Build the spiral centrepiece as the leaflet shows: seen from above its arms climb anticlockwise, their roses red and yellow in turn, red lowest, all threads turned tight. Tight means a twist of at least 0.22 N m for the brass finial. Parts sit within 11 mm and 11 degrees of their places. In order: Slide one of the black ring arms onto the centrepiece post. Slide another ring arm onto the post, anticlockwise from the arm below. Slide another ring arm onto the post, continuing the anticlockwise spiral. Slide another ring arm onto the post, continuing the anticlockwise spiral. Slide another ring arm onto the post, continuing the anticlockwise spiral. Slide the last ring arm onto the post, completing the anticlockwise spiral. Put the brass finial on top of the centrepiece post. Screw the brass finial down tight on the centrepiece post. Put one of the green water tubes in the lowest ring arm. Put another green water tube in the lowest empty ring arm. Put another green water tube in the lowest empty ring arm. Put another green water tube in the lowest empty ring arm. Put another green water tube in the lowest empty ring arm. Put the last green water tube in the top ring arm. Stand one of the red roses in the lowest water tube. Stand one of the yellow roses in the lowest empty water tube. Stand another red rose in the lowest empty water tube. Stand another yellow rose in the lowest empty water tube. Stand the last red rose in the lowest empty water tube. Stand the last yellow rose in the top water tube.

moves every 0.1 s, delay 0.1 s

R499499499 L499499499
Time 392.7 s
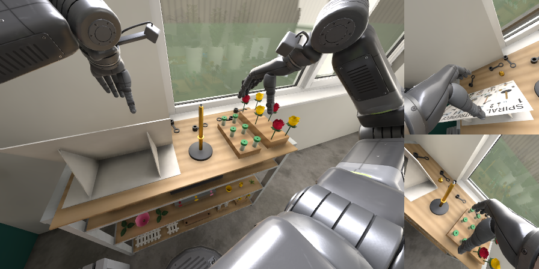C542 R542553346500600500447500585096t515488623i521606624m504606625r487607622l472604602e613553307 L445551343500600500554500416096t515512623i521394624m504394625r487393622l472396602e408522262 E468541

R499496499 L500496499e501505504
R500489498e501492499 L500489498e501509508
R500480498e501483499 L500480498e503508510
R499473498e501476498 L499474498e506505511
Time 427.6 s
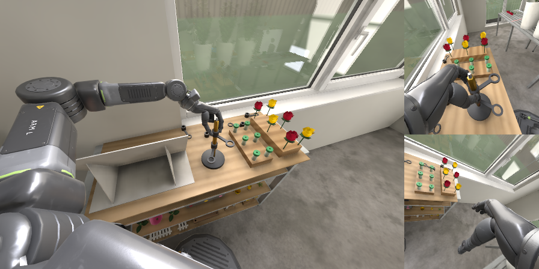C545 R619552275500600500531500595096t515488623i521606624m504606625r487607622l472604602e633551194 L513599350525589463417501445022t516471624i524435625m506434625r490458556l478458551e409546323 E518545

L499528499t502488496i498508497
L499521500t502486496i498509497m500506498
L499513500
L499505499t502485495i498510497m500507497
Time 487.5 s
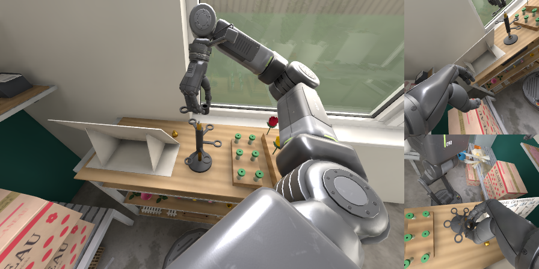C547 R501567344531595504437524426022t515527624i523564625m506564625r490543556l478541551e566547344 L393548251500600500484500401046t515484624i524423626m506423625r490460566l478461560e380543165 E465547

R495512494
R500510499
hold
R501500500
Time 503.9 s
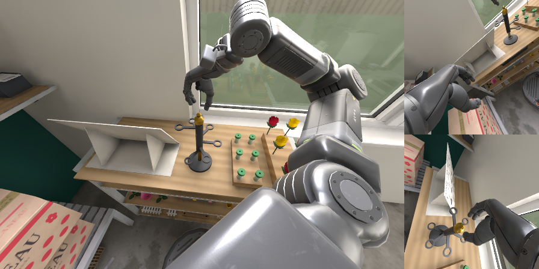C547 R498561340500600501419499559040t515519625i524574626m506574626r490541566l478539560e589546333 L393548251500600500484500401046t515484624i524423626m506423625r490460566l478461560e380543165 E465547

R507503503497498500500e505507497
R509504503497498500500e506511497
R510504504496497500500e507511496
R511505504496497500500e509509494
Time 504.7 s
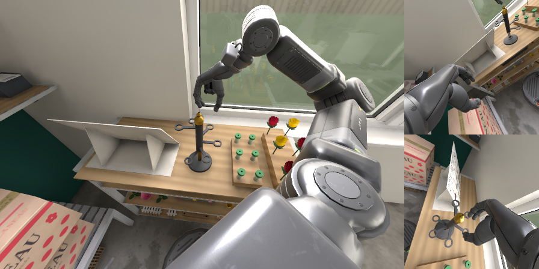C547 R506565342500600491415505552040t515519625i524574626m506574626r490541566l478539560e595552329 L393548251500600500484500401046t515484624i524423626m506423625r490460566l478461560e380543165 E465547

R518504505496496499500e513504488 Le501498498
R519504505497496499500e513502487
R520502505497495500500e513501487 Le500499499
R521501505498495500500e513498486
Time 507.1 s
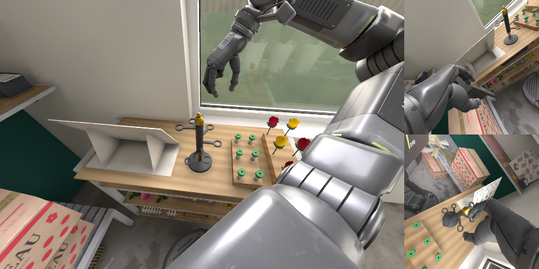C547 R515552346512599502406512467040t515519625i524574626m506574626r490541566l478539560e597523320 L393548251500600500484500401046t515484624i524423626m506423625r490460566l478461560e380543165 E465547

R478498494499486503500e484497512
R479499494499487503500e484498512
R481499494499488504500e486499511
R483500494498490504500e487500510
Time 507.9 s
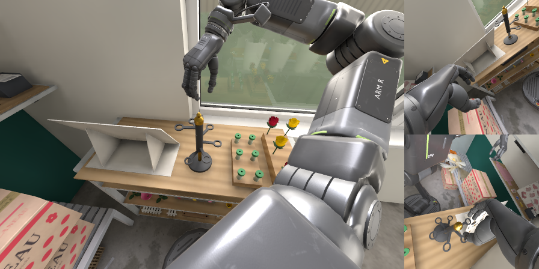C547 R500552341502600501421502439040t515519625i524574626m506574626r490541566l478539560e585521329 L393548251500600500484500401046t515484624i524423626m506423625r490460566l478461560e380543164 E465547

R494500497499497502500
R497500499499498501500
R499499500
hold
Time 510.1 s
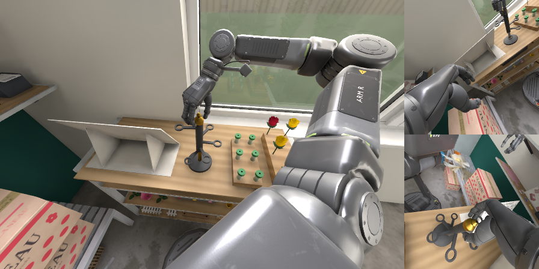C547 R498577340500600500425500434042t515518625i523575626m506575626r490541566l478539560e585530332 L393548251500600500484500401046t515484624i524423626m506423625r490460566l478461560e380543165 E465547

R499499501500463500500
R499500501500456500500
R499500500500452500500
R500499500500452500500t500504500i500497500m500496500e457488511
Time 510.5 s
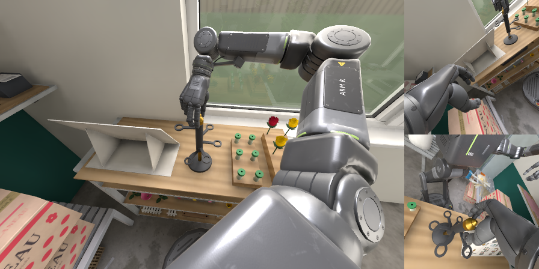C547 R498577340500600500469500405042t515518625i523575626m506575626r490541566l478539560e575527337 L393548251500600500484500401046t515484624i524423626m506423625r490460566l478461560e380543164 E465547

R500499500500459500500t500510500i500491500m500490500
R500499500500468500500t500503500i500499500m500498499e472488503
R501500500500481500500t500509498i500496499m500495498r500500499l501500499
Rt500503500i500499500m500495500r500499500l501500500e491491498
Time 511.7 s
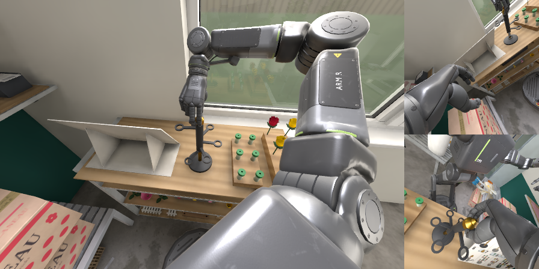C547 R497577340500600500468500405025t514528624i524569625m506567625r490540562l479539556e569522336 L393548251500600500484500401046t515484624i524423626m506423625r490460566l478461560e380543164 E465547

R501499499500554500500t504519495r500500497l500500498
R501499499500553501500l500500498
R501499498501553501500i499491498r500501497l500501498
R500499498501552500500
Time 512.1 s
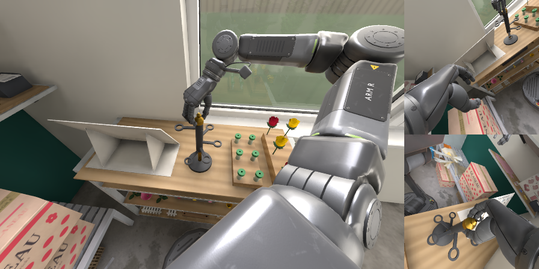C547 R498577340500600500411500454024t514528624i524568625m506566624r491540559l479539554e587526329 L393548251500600500484500401046t515484624i524423626m506423625r490460566l478461560e380543164 E465547

R499499498500549500500e524504482
R499499498500546501500t505519495r499501499l500501499
R499499498501543501500
R498499499501538500500
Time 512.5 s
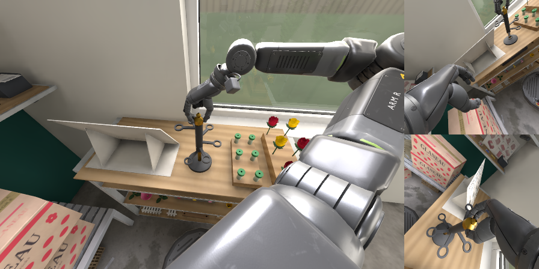C547 R498577340500600499402500519024t513528624i524568625m505566624r490541557l479541552e597528322 L393548251500600500484500401046t515484624i524423626m506423625r490460566l478461560e379543164 E465547

R498499499500527500500t506519494r500501499l500501499
R498499499500513500500
hold
Ri498490498r500502499
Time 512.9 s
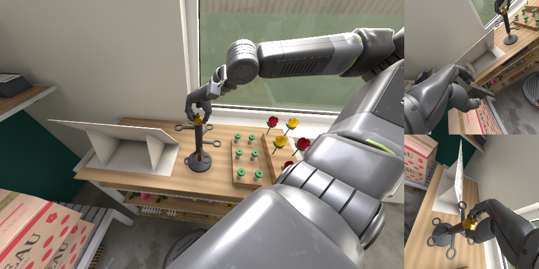C547 R497577340499600499413500549024t514528624i524568625m505566624r490542556l478542551e597522319 L393548251500600500484500401046t515484624i524423626m506423625r490460566l478461560e379543165 E465547

hold
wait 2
Rt504514496i499492498m500494498
R499500500501499499500t501505499i500497499m500498499
Rt500499500i500501500m500501500
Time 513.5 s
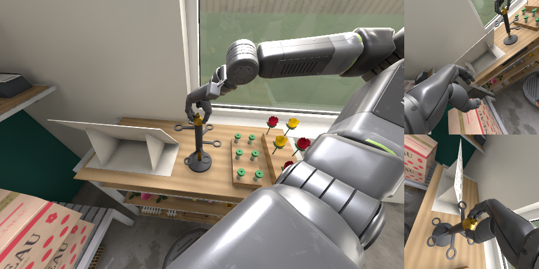C547 R497577340499600499413500549024t514528624i523568626m505566624r490543556l478542551e596521319 L393548251500600500484500401046t515484624i524423626m506423625r490460566l478461560e379543164 E465547

R499500500501498500500t500499500i500502500m500502500
R499499499500498500500t501499500i500503500m500502500
R499499500500496500500t501499500i500503500m500502500
R499499501500486499500t501495500i500504500m500505500r500499501l500499501
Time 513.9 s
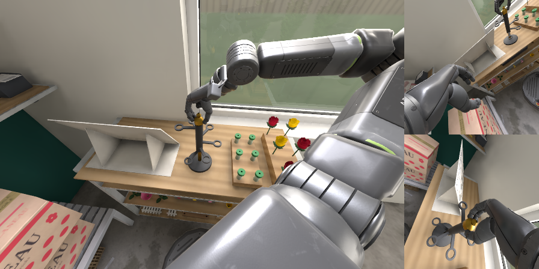C547 R498577340500600500412500548029t513525624i524570625m505568625r490543556l478542551e597522319 L393548251500600500484500401046t515484624i524423626m506423625r490460566l478461560e379543165 E465547

R499500501500475500500t501495500i500502500m501505500r500499502l500500503e503519508
R500500501500464500500t501496500r500498506l500499504
R501500501500458500500t501499500m501500501r500499504l501497504
R501500502500454500500r500498506l501498505
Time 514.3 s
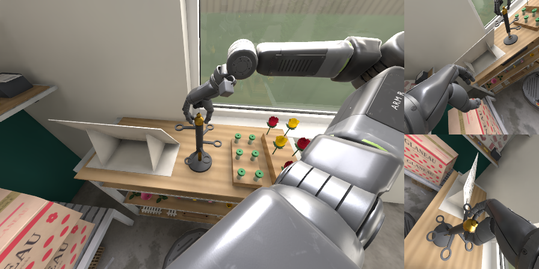C546 R497577340500600500402500518038t514521624i524573625m506573625r490542558l478541554e597527322 L393548251500600500484500401046t515484624i524423626m506423625r490460566l478461560e380543165 E465547

R500500501500451500500m500499500r500499505
R499500500500449500500
R499499500500447501500l500500502
R499499501500447501500r500500501
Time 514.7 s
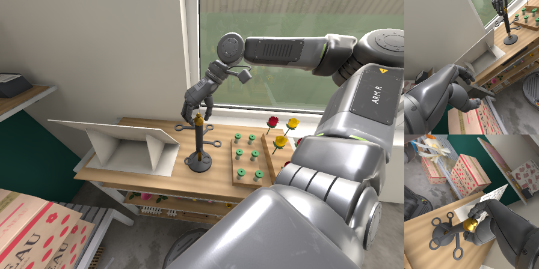C547 R498577340501600500412501453037t515521624i524573625m506572625r490540565l479539558e589526328 L393548251500600500484500401046t515484624i524423626m506423625r490460566l478461560e379543164 E465547

R500499501500447500500
R500500500500447500500
R500500500500447500500i500499500
R500500500500453500500t500505500i500495500m500496500
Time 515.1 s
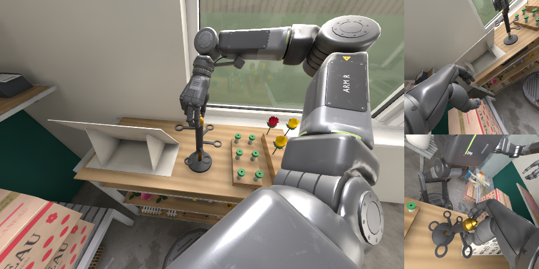C547 R498577340500600500468500405037t515521624i524573625m506573625r490540566l479539560e572523336 L393548251500600500484500401046t515484624i524423626m506423625r490460566l478461560e380543164 E465547

R500499500500461500500
R501499500500475500500t500505500i500495500m500496500
R502500500500488500500t500504500i500495500m500496500
R502500500500496500500t500499500i500499500m500496500
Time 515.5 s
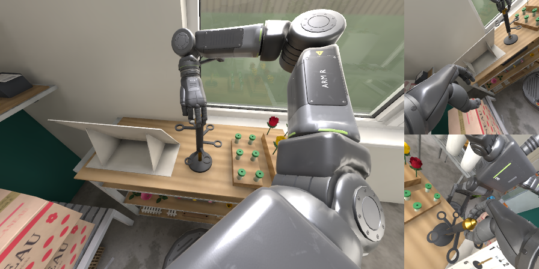C547 R498577340500600500522500402029t515525624i524569626m506569625r490540566l479539560e560521339 L393548251500600500484500401046t515484624i524423626m506423625r490460566l478461560e380543164 E465547

R502500500500498500500t500499500m500499501
R501500501500507500500t501508498i499495499m500498499l500500499
R501500501500520500500t502517496i499492498m500496498r500500497l501500497
R501499501500535500500t501515496i499492498m500494497
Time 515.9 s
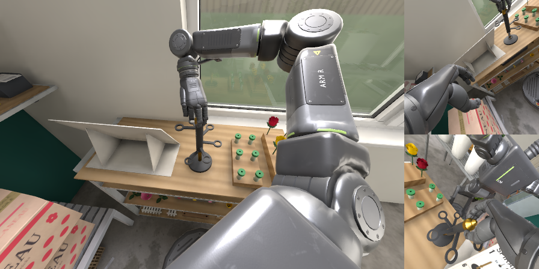C547 R498578340500600500523500403028t515525624i524568626m506567626r490540566l478539560e559521340 L393548251500600500484500401046t515484624i524423626m506423625r490460566l478461560e380543165 E465547

R502499500500545500500i499491498m500493498
R502499499500552500500t502513497r500500497l501500497e545510487
R502499499500554500500
R502499499500554500500t503516496i499491497m500493497r500500497
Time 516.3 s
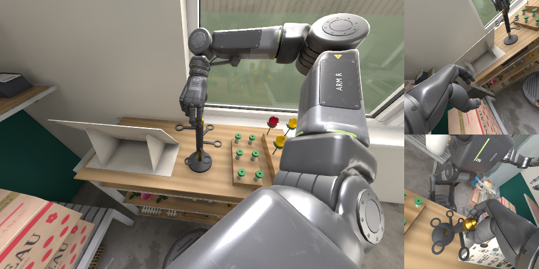C547 R498577340500600500466500406025t514527624i524567626m506567625r490540562l479539556e573523336 L393548251500600500484500401046t515484624i524423626m506423625r490460566l478461560e380543164 E465547

R501499499501554500500t504518495i498490497m500492497r500500497l500500498
R501500499501553500500t504520495i498489497m499491497l500500498
R501499499501552500500t505520495r499501497
R501499499500550501500l500501498
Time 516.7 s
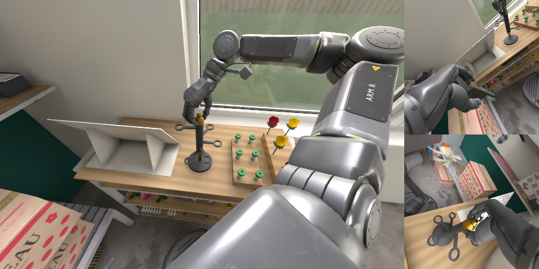C547 R498577340501600500411501455025t513527624i524567625m506566625r491540559l479539553e590527328 L393548251500600500484500401046t515484624i524423626m506423625r490460566l478461560e380543164 E465547

R500500499500548501500
R500500499500545500500
R499499499501539499500r500502499l500501499
R499499499501532499500
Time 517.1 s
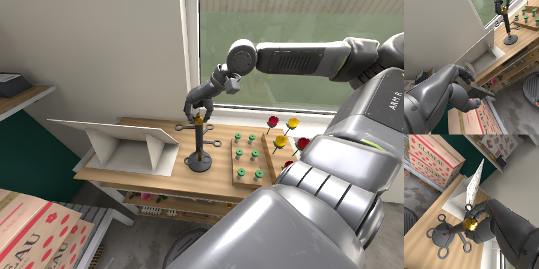C547 R498577340500600499402500521024t514527624i524567626m505566625r490541557l479540552e597527321 L393548251500600500484500401046t515484624i524423626m506423625r490460566l478461560e379543165 E465547

R499499500501519500500
hold
R500499500
hold
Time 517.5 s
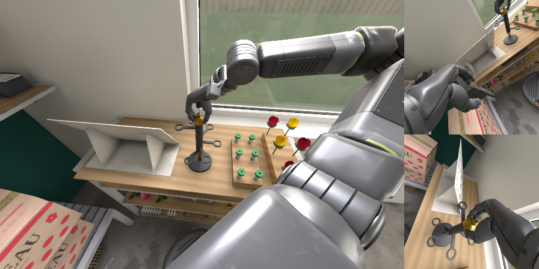C547 R498577340499600500413500549025t514527624i524567626m505566625r490543556l478541551e597521318 L393548251500600500484500401046t515484624i524423626m506423625r490460566l478461560e379543165 E465547

Rt504518495m500492497l500501500
Rt502509498i499495499m500496499
Rt499500500i500501500m500501500l500499500
R500500500500499500500t500499500l500499500
R500500500500498500500t500499500i500502500m500502500
Rt501498500i500502500m500502500
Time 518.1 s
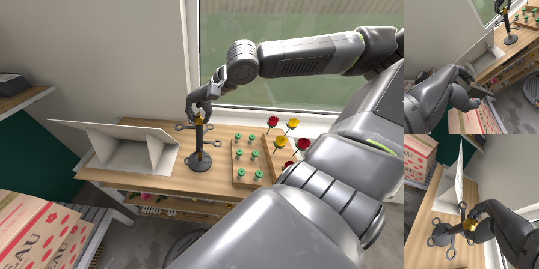C547 R498577340500600500412500548028t513525625i524568626m505568625r490543556l478541551e597521318 L393548251500600500484500401046t515484624i524423626m506423625r490460566l478461560e380543165 E465547

R500499500500499500500t501497500i500503500m500503500
R500499500500491500500t501495500i500504500m500505500r500499504l501499502
R500500501500479500500m501503500l501499505
R500500501500468499500t501498500m501502500r500497504l501499504e501520511
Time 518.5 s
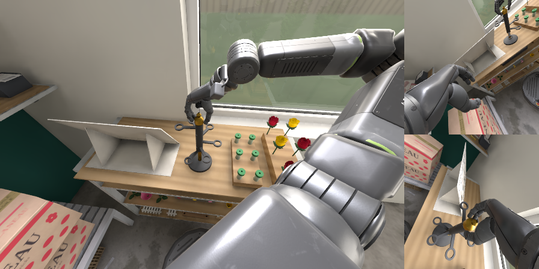C547 R498577340500600500408500540036t514521625i524572626m505572625r490542558l478540552e597522319 L393548251500600500484500401046t515484624i524423626m506423625r490460566l478461560e380543165 E465547

R500500501500460499500r500499505
R500500502500455500500r500499505l500500502
R500500502500452500500
R500500501500450500500l500500502
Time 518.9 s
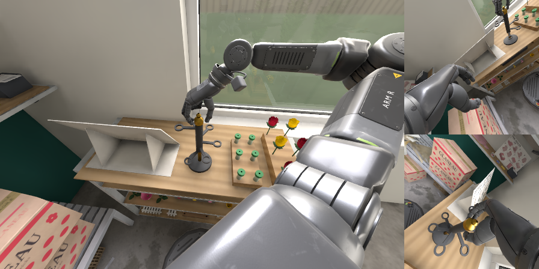C547 R498578340500600500401501484038t515520625i524573626m506573626r490540564l478539556e595528323 L393548251500600500484500401046t515484624i524423626m506423625r490460566l478461560e379543164 E465547

R499500500500449500500r500500502
R499499500499448501500r500500501l500500502
R499499500499447501500
R500500500500447500500
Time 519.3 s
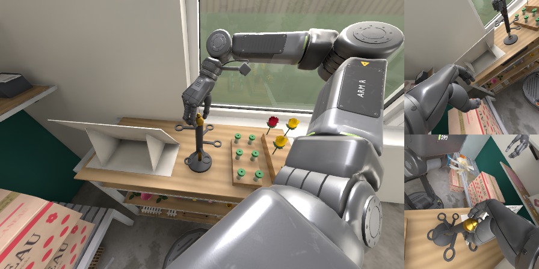C547 R498577340500600500436500423038t515520625i524573626m506573626r490540566l478539558e583525331 L393548251500600500484500401046t515484624i524423626m506423625r490460566l478461560e380543164 E465547

R500500500500447500500l501500501
R500499501500450500500t500505500i500495500m500496500
R500499500500458500500t500506500i500493500m500495500
R501500500500468500500m500495500
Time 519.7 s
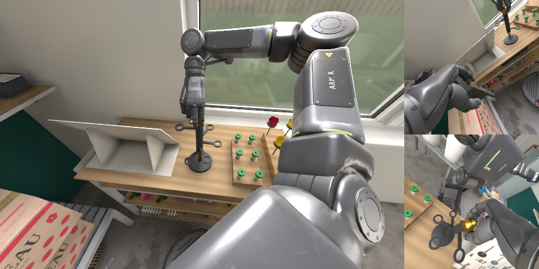C547 R498577340500600500503500400034t515522625i524571626m506571626r490540566l479539559e565522338 L393548251500600500484500401046t515484624i524423626m506423625r490460566l478461560e380543164 E465547

R501500500500482500500t500505500i500494500m500494500
Rt500503499i500497499m500499499
R502500500501499500500t501510497i499494498m500496498r500500499l500500499
R502500500501503500500t501517495i499490497m500493497r500500497l500500497
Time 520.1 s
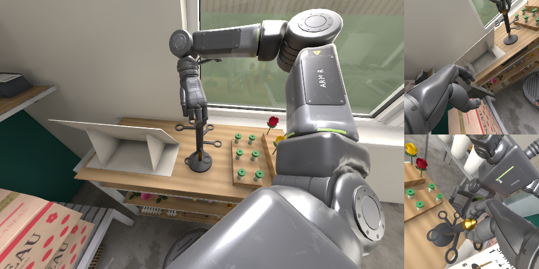C547 R498578340500600500525500403028t515525625i524567626m506567625r490540566l479539559e559521340 L393548251500600500484500401046t515484624i524423626m506423625r490460566l478461560e380543165 E465547

R501499500500514500500t502520494i499489497m500492497
R501499500500528500500t502517496i499491498m500493498r500500497
R502499500500542500500t502513497i498493498m499495498r500500497l501501498
R502499500500550500500t503514497i498492498l501501498
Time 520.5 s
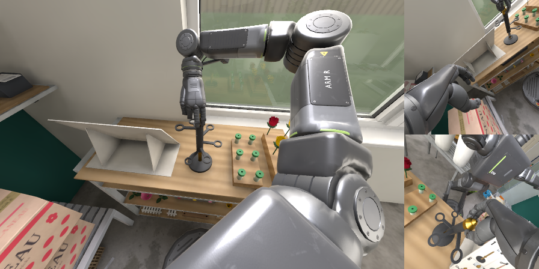C547 R498578340500600500500500400025t514526624i525567626m507566625r490540563l479540556e563521339 L393548251500600500484500401046t515484624i524423626m506423625r490460566l478461560e380543164 E465547

R502499500500553501500t503516496i498491498m500494498r500500497l501501498
R502499499500553501500t504518495i499490497m500493498r500500497l500500498
R502499499500553500500t504519495i498489497m500492498l500500498
R501500499500554500500m500492497r500501497l500500498
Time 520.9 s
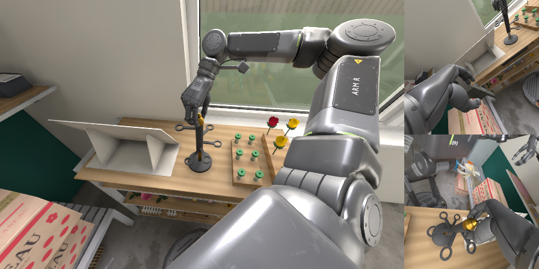C547 R498578340500600500432500427025t514526624i524567626m506567625r490540559l479540553e580524333 L393548251500600500484500401046t515484624i524423626m506423625r490460566l478461560e380543164 E465547

R501500499501553500500i498489497l500501498e537513478
R501499499501551500500
R500499499500548500500
R500499499500545500500r499501499e512488483
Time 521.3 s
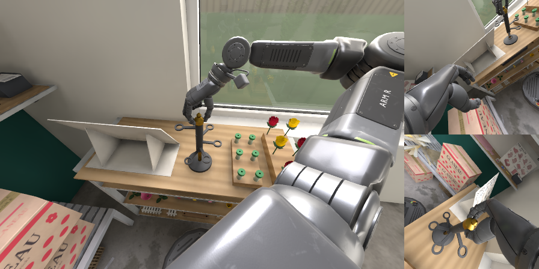C547 R498578340500600500400500491025t514527624i524567626m506566625r490541557l478541551e594528324 L393548251500600500484500401046t515484624i524423626m506423625r490460566l478461560e380543164 E465547

R500499499501541500500
R500499499501536500500
R500499499501525500500r500502499
R500499499501512500500
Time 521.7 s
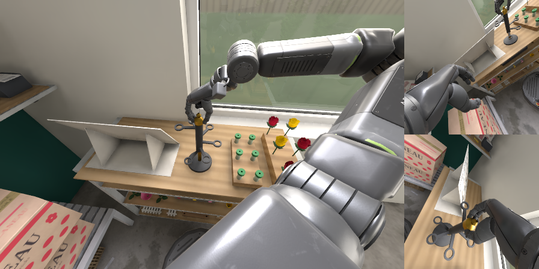C547 R498578340499600499410500544025t514527624i524567626m506566625r490542556l478541551e597522318 L393548251500600500484500401046t515484624i524423626m506423625r490460566l478461560e380543165 E465547

hold
hold
hold
R500499499500499499500t503513497i499492498m500495498
Rt501504499i500498499m500498499
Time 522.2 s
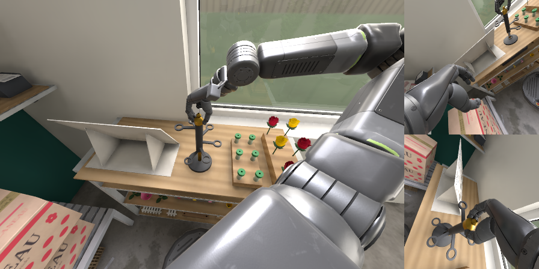C547 R498578340499600500413499549025t514527624i524567626m506566625r490543556l478541551e596519317 L393548251500600500484500401046t515484624i524423626m506423625r490460566l478461560e380543164 E465547

R500499499500498499500t500499500i500501500m500501500
Rt500499500i500501500m500501500
R500499500500498500500t500498500i500502500m500502500
R500500500500496500500t500498500i500502500m500502500
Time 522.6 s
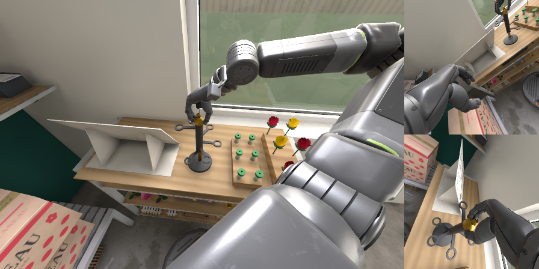C547 R498577340500600500412500548029t514525624i524569626m506568625r490543556l478541551e596519317 L393548251500600500484500401046t515484624i524423626m506423625r490460566l478461560e380543164 E465547

R500500500501487500500t501495500i500505500m500504500r500499502l500499502
R500500501501476500500t501496500i500504500m500505500r500498504l500499503
R500500501500466500500t501498500i500502500m500503500r500497505e501523512
R501500502499459499500m500501500r500499506l501499505
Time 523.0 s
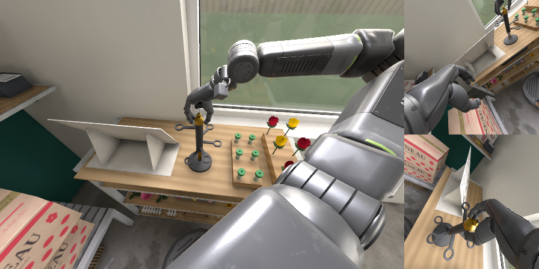C546 R498577340500600500405500532037t514521624i524573626m506572625r490542558l478541553e598523319 L393548251500600500484500401046t515484624i524423626m506423625r490460566l478461560e380543165 E465547

R501500502500454500500m500499500
R500499501500451500500r500500504l500500503
R499499500500450500500l500500502
R499499500500449500500r500500502
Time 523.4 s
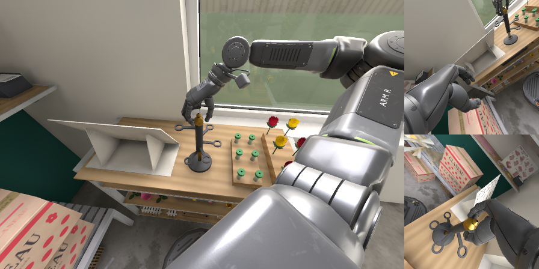C547 R498578340501600500404501471037t515521624i524573626m506573625r490541564l479540557e593527325 L393548251500600500484500401046t515484624i524423626m506423625r490460566l478461560e379543164 E465547

R499499501500449501500
R499500501500449501500r500500501l500500501
R500500500500450500500
R500500500500449500500t500501500i500498500m500499500l500499501
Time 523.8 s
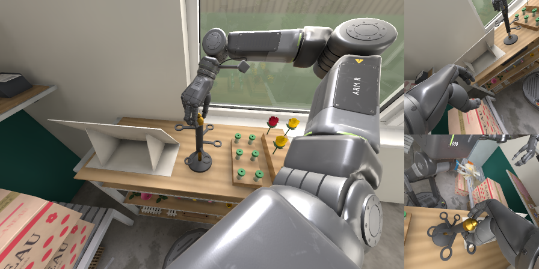C547 R498577340500600500447500415037t515521624i524573626m506573625r490541566l478540559e578523334 L393548251500600500484500401046t515484624i524423626m506423625r490460566l478461560e380543164 E465547

R500499500500455500500t500505500i500494500m500495500
R500499500500463500500
R501499500500476500500t500504500i500494500m500495500
R501500500500489500500t500499500i500497500m500495500
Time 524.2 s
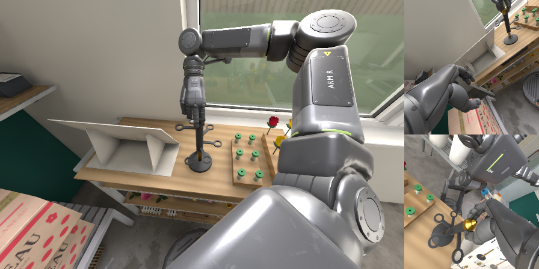C547 R498577340500600500507500400030t515524624i524568626m506569625r490540566l478539560e563521338 L393548251500600500484500401046t515484624i524423626m506423625r490460566l478461560e380543164 E465547

R502500500500497500500i500499499m500495500
Rt500507499i499496499m500499500l501500499
R501500501500509500500t501516497i499493498m500496498r500500497l501501497
R501500501500522500500t501517496i499493498
